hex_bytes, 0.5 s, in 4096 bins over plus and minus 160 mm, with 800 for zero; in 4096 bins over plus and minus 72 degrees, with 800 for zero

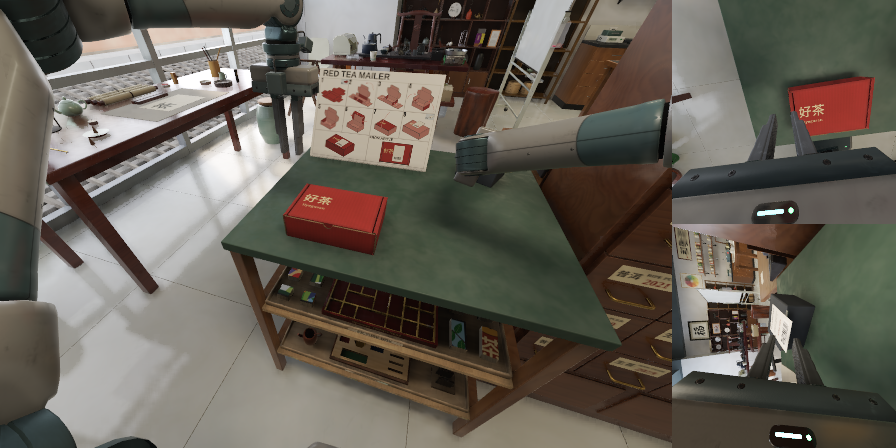R 401 333 665, 49 42 77, -31 90 -30, 32. L -104 254 570, -1 100 -4, 95 0 -31, 26. Base. Head 13 41. Camera 432, 0 65 76, 100 0 0

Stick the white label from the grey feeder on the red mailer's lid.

7FB7E38EA800800800C00800800800800800800CC1800800800800800
